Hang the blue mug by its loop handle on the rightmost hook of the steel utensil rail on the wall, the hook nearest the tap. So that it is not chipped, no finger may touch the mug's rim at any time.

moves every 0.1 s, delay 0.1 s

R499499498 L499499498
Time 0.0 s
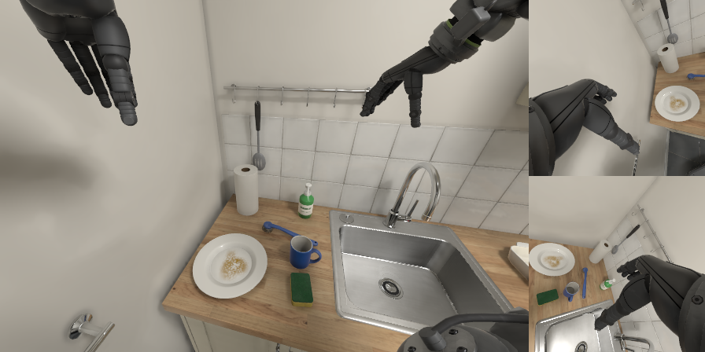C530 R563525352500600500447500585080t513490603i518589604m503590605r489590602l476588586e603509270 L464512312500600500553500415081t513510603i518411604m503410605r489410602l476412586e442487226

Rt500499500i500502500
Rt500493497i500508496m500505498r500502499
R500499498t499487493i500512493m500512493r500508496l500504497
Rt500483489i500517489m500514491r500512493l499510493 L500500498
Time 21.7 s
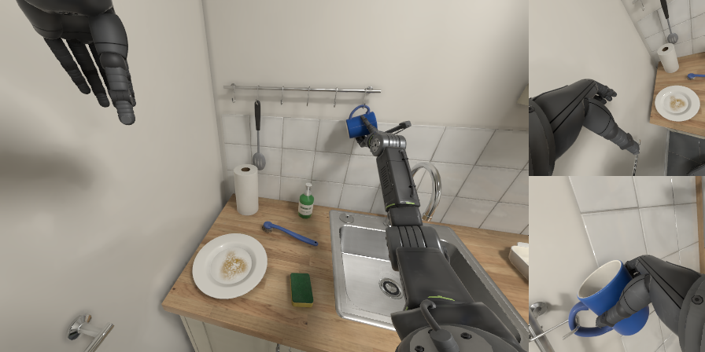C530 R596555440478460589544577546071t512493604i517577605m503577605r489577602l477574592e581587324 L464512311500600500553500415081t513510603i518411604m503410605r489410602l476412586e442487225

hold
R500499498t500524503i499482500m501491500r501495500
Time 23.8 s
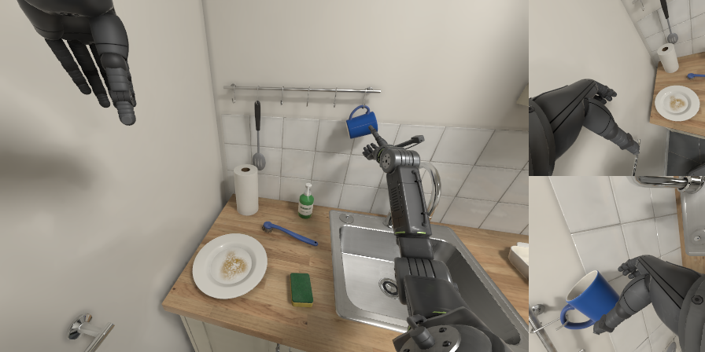C530 R598561423478460589543578546080t513486601i517592602m503593604r489594600l476592583e585603313 L464512311500600499553500415081t513510603i518411604m503410605r489410602l476412586e442487225

R499507450
R498503466
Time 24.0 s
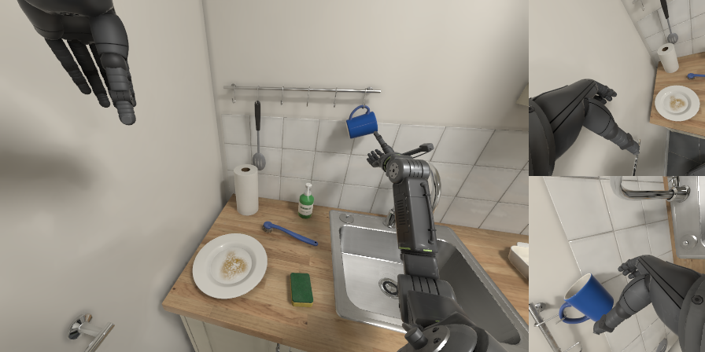C530 R599563414478460589543578546080t513486601i517592602m503593604r489594600l476592583e585609307 L464512312500600499553500415081t513510603i518411604m503410605r489410602l476412586e442487225

hold
hold
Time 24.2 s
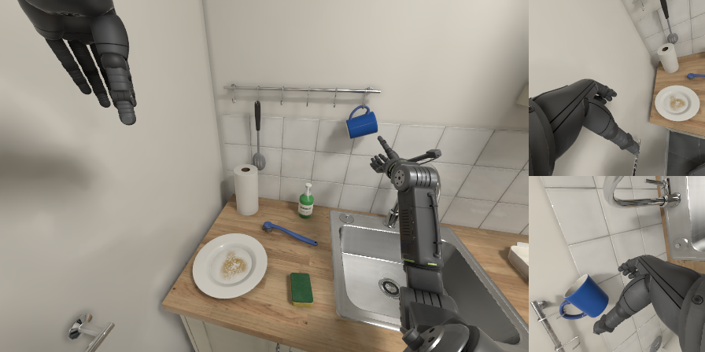C530 R599564408478460589543578546080t513486601i517592602m503593604r489594600l476592583e585613303 L464512312500600500553500415081t513510603i518411604m503410605r489410602l476412586e442487226

hold
hold
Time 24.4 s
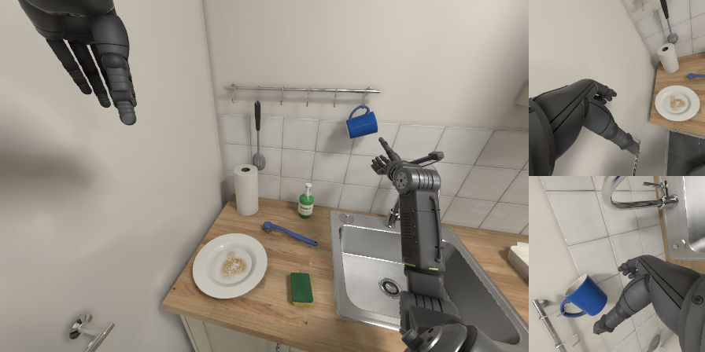C530 R598564406478460589543578546080t513486601i517592602m503593604r489594600l476592583e584613302 L464512312500600500553500415081t513510603i518411604m503410605r489410602l476412586e442487226

hold
R500499497
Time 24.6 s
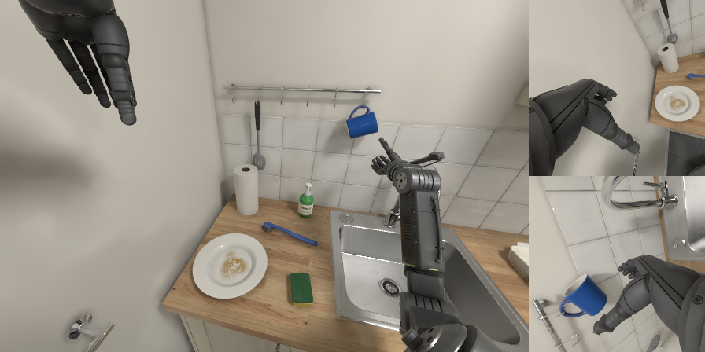C530 R598564406478460589543578546080t513486601i517592602m503593604r489594600l476592583e584614302 L464512312500600500553500415081t513510603i518411604m503410605r489410602l476412586e442487225

hold
hold
hold
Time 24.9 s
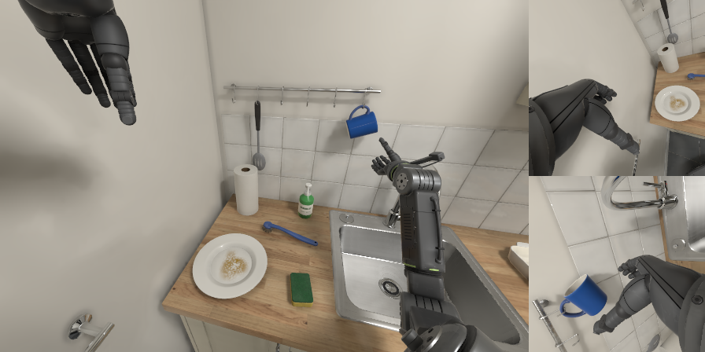C530 R598564406478460589543578546080t513486601i517592602m503593604r489594600l476592583e584614302 L464512312500600500553500415081t513510603i518411604m503410605r489410602l476412586e442487225

hold
hold
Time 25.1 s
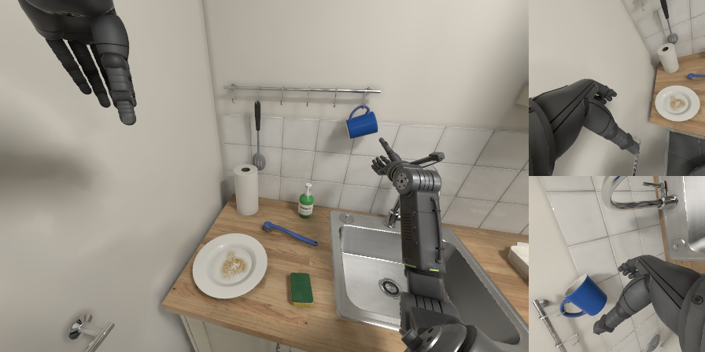C530 R598564406478460589543578546080t513486601i517592602m503593604r489594600l476592583e584614302 L464512312500600500553500415081t513510603i518411604m503410605r489410602l476412586e442487225

hold
hold
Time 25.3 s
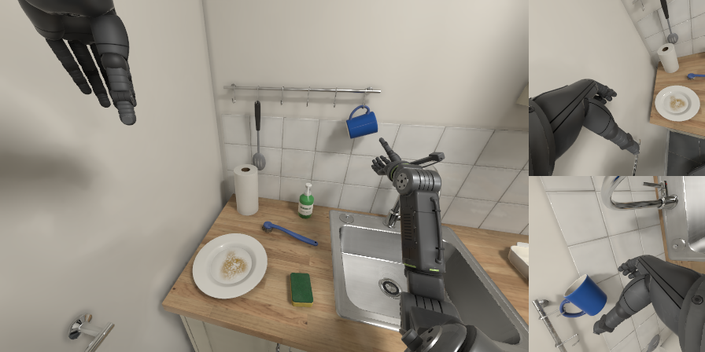C530 R598564406478460589543578546080t513486601i517592602m503593604r489594600l476592583e584614302 L464512312500600500553500415081t513510603i518411604m503410605r489410602l476412586e442487225

hold
hold
